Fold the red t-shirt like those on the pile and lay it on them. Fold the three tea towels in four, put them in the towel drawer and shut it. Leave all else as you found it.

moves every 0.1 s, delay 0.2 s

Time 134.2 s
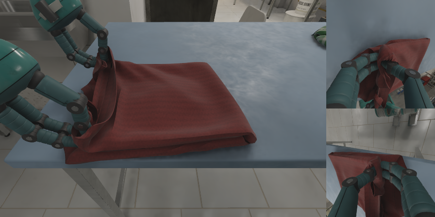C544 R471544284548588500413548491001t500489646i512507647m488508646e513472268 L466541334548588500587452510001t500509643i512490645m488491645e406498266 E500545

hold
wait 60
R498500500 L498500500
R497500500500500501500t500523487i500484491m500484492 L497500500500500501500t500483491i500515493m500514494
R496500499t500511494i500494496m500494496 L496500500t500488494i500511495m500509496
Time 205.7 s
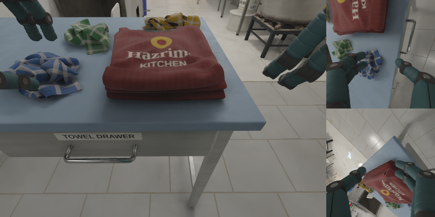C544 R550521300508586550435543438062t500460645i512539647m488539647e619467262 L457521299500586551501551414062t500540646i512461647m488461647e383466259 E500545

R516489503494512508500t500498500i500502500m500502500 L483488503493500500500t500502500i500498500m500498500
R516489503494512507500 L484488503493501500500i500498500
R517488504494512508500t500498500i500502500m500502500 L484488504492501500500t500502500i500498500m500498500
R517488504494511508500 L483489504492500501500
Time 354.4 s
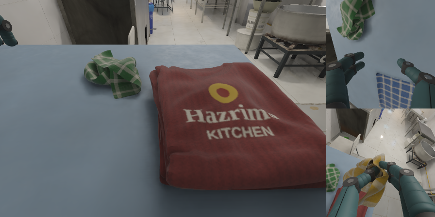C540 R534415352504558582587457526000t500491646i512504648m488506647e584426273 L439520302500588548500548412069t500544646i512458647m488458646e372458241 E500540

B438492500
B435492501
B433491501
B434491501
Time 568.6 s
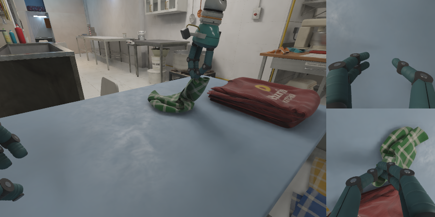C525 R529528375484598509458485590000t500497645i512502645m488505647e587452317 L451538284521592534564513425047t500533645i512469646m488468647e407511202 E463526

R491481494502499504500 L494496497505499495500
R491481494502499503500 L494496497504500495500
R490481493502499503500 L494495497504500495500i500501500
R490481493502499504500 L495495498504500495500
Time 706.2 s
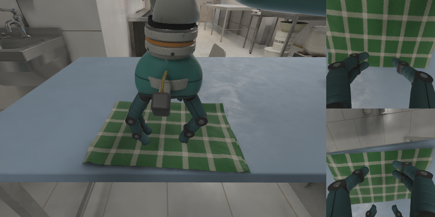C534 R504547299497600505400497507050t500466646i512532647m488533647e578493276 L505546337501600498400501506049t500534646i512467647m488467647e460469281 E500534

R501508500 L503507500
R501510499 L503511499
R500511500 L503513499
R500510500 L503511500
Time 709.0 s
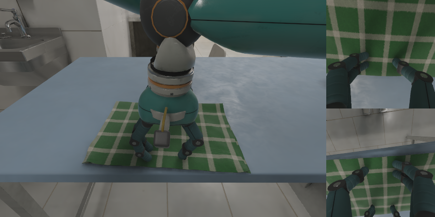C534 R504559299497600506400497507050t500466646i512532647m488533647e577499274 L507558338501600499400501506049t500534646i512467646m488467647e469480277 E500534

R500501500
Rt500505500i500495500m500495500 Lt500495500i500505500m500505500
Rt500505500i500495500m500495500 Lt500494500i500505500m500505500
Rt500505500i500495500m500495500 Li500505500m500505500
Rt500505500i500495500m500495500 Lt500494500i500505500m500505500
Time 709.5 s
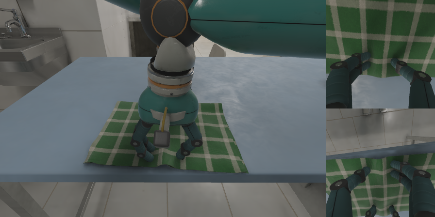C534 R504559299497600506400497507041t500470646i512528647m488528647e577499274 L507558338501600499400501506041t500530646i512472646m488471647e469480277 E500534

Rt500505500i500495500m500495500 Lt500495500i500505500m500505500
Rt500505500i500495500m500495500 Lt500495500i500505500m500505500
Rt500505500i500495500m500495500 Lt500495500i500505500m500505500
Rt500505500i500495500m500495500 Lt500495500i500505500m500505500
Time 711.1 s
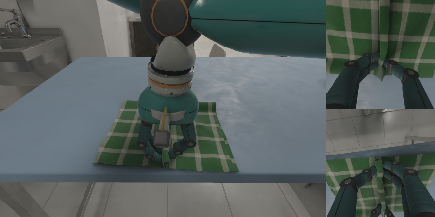C534 R504558299497600506400497507009t500485647i512511648m488511648e577499274 L507558338501600499400501506005t500512647i512491648m488488648e469479277 E500534

Ri500482491 Lt500498499i500503498m500507499
Li500502498m500508499
Li500504498m500503498
Lt500488495i500511496m500509496
Lt500479490i500518492m500516492
Lt500472485i500523488m500521489
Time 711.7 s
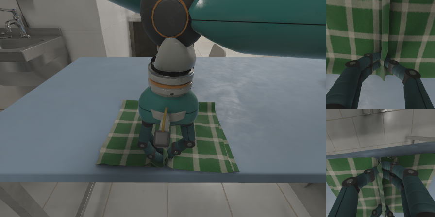C534 R504559299497600507400497507001t500490645i512508646m488508646e577499274 L507558338502600499400502506004t500514647i512493648m488492648e468479278 E500534

Lt500474485
Lt500475486
hold
hold
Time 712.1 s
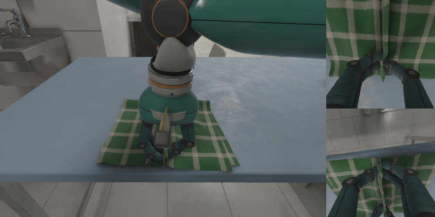C534 R504559299497600507400497507001t500490645i512508646m488508646e577499274 L507558338501600499400502506000t500511645i512495647m488494646e468479278 E500534

R499498500 L499499501
R499495500500500499500 L499496501500500501500
R499493500500500498500 L499494501
R500492499 L499492501500500501500
R500492499499500499500 L499492501500499501500
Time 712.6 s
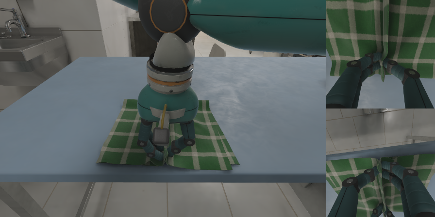C534 R504557299499600507400498507000t500490645i512508646m488508646e577498274 L507556338501600499400501506000t500510645i512495647m488494646e468478278 E500534

R500492499499499499500 L500492501500499501500
R499490499 L499489501
R500486499500500499500 L499485501
R500485499 L499483501
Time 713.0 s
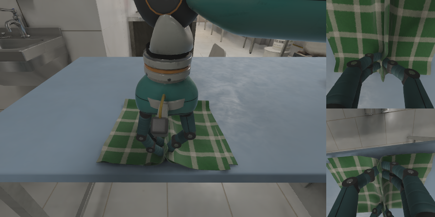C534 R504553299500600506400500506000t500490645i512508646m488508646e576496275 L507553338500600499400500506000t500510645i512495647m488494646e468477278 E500534

R500485499 L499484500
R500485499 L499484501
R500484499 L499484501
R500484499 L499484501e497486502
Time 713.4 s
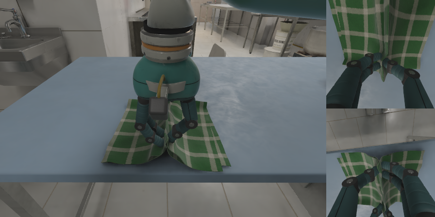C534 R504547299501600506400500506000t500490645i512508646m488508646e576493276 L507546338500600499400500506000t500510645i512495647m488494646e465472280 E500534

R500486499 L499485501
R500491500 L499490501
hold
hold
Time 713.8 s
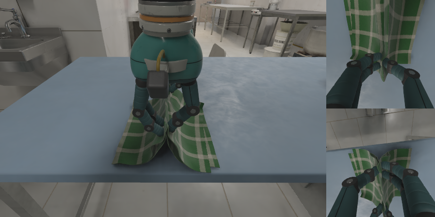C534 R504541299501600506400500506000t500490645i512508646m488508646e576490278 L507540338500600499400500506000t500510645i512495647m488494646e463466281 E500534

hold
hold
R502491499500499500500 L500490501501499500500
R504482499501497500500 L500481501501497500500
R505478499501497500500 L499477501501497500500
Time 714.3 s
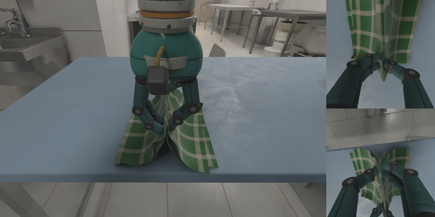C534 R504540299501600506400500506000t500490645i512508646m488508646e576489278 L507540338500600499400500505000t500510645i512495647m488494646e463466281 E500534

R505479499500497500500 L499478501501497500500
R505479500501497500500 L499478501501496500500
R505479499501497500500 L499478501501496501500
R504479499501497500500e505479503 L499478501502497501500
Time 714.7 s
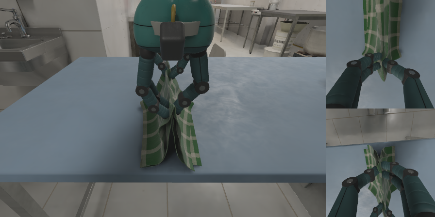C534 R506530299500600508400500501000t500490645i512508646m488508646e578485279 L507530338500600500400500501000t500510645i512495647m488494646e460460281 E500534

R505481499501496499500e507474503 L499479501502496500500
R507488501501492499500e508482501 L496485501502493499500
R509495502502489499500 L493494500503489499500
R510499503503488499500 L493498500503487499500
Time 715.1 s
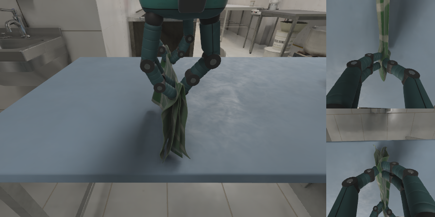C534 R508522299500600510400501495000t500490645i512508646m488508646e581477280 L507521338500600502400500495000t500510645i512495647m488494646e458454281 E500534

R510498503503488499500 L493497500503487499500e488489500
R510499502503488499500 L493497500503487499500e489488499
R511499503503487499500 L492498500503487499500
R511499503503487498500 L492498500503488499500
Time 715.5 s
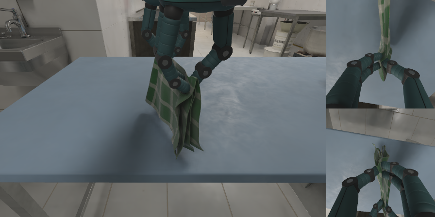C534 R513521300499599514403502477000t500491645i512508646m488508646e585474279 L504520337501600506403502476000t500510645i512496647m488495646e452450282 E500534

R510498503503488498500 L492498500504488499500
R509498504503488498500 L493498499503487499500
R509498505503488498500 L493498498503487498500
R509498505503488498500 L494498497503487498500
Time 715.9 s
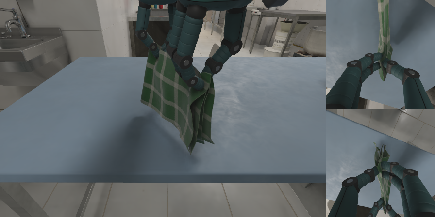C534 R517520302498598518409506459000t500491645i512508646m488508647e590473277 L501519337501599511409506459000t500510645i512496647m488495646e447446281 E500534

R509498506503488498500 L494498497503487498500
R509498506503488498500 L494498497503488498500
R509498506503488498500 L494498496503488498500e492489497
R509499506503488497500 L494499496503488498500
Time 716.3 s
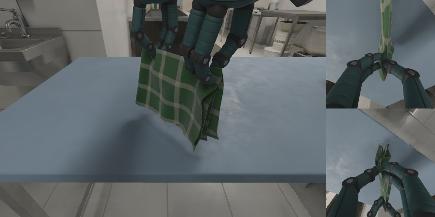C534 R521519304497597522418511443000t500491645i512508646m488508647e594471276 L499519336502599516419511442000t500509645i512496647m488495646e443443281 E500534

R509498506503488497500 L494498496503488498500
R508498506503488497500 L495499496503488498500
R507498508503488497500 L495499495503488497500
R507498508503488497500 L496499495503488497500
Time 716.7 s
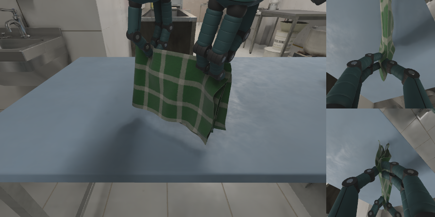C534 R525518307497596527433517428000t500491645i512508646m488508647e599469274 L496518334502598521433517427000t500509645i512496647m488495646e439438279 E500534

R507498508503489497500 L496498495503487497500
R507498508503489496500 L497498494503488497500
R507498509503488496500e505502497 L497499494503488497500e497489496
R507498509503488497500 L496498494503488497500
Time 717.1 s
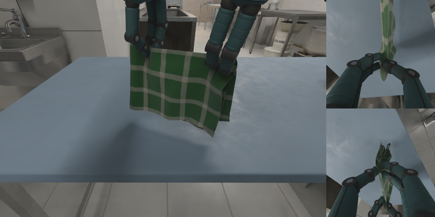C534 R527518311496595530446523419000t500491645i512508646m488508647e601468273 L495517332502597525447523418000t500509645i512496647m488495646e436436278 E500534

R507499508503489497500 L497498494503488497500
R505498509504489496500 L498498493503488497500
R504498509503488495500 L499499493503488496500
R504497509503488495500 L499499493503489496500
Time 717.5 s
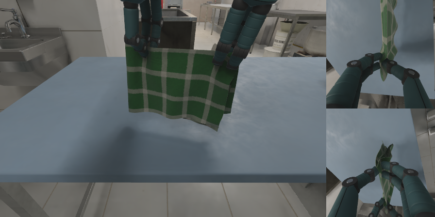C534 R530517315495594534465530411000t500491645i512508646m488508646e603468271 L494516329502595531467530411000t500509645i512496647m488495646e434430276 E500534

R503498510503489496500 L499499493503489496500
R504498510503489496500 L500498493503488496500
R504498509503489496500 L500498493503488495500e501491496
R504498509504488496500 L500498493503488495500
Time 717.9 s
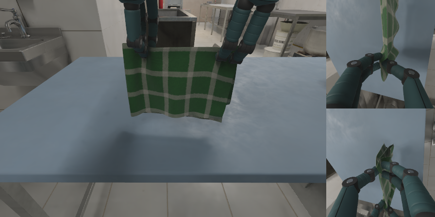C534 R532516319496593536481535408000t500491645i512508646m488507646e604467271 L494516326502594535483535408000t500509645i512496647m488495646e434428275 E500534

R503498509503489496500 L500499493503489496500
R502499506502494497500 L500500495
L499500499500498500500
L499500500
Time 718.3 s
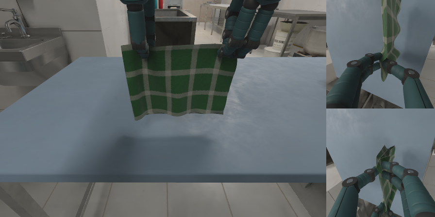C534 R533515323495592540498540408000t500491645i512508646m488507646e605466271 L494515323503592540501540408000t500509645i512496647m488495646e434425273 E500534

R501500500500500500500
hold
hold
hold
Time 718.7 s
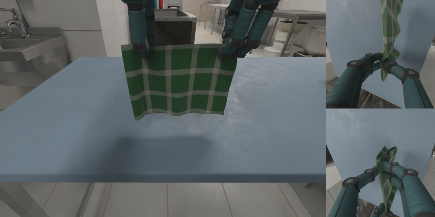C534 R533515323495591540500540408000t500491645i512508646m488507646e605465271 L494515323502592539502539408000t500509645i512496647m488495646e434424273 E500534

hold
hold
hold
hold
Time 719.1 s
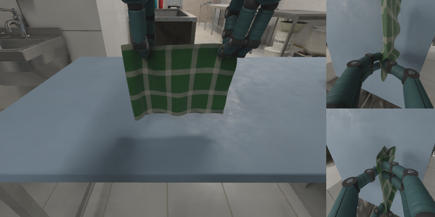C534 R533515323495591540500540408000t500491645i512508646m488507646e605465271 L494515323502592539502539408000t500509645i512496647m488495646e434424273 E500534

hold
hold
hold
hold
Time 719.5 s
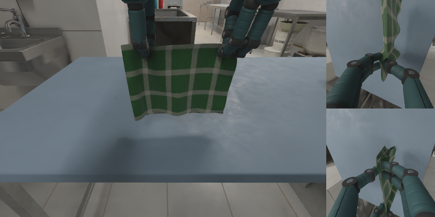C534 R533515323495591540500540408000t500491645i512508646m488507646e605465271 L494515323502592539502539408000t500509645i512496647m488495646e434424273 E500534

B498500500
B491499500
B479498500
B465497500
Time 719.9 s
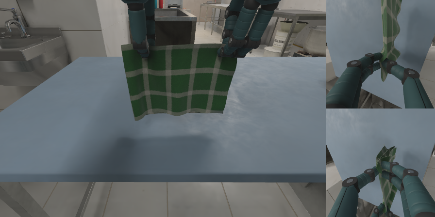C534 R533515323495592540500540408000t500491645i512508646m488507646e605465270 L494515323502592539502539408000t500509645i512496647m488495646e434424272 E500534

B453496499
B445496499
B441496499
B439495499
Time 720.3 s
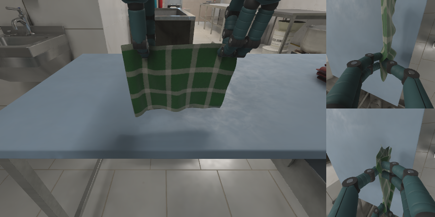C534 R533515323495591540500540408000t500491645i512508646m488507646e605465271 L494515323502592539502539408000t500509645i512496647m488495646e434424273 E500534

B441495500
B446495500
B454496499
B464497499
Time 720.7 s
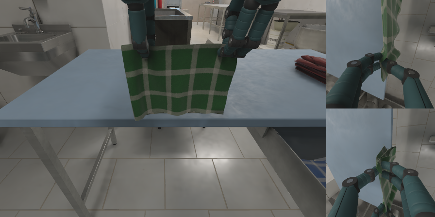C534 R533515323495591540500540409000t500491645i512508646m488507646e605466274 L494515323502592540502540408000t500509645i512496647m488495646e434425277 E500534

B476498500
B489499500
hold
B502498500
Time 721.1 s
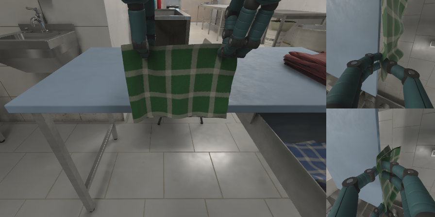C534 R533515323495591541500541409000t500491645i512508646m488507646e605466272 L494515323502592540502540408000t500509645i512496647m488495646e434425275 E500534

R500501501 B501494500
B500491500
B499489500
B499488500
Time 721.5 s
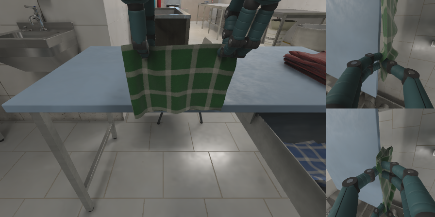C534 R533515323495591540500540408000t500491645i512508646m488507646e605465270 L494515323502592539502539408000t500509645i512496647m488495646e434424273 E500534

B500485500
B500483500
B500480500
B500478500
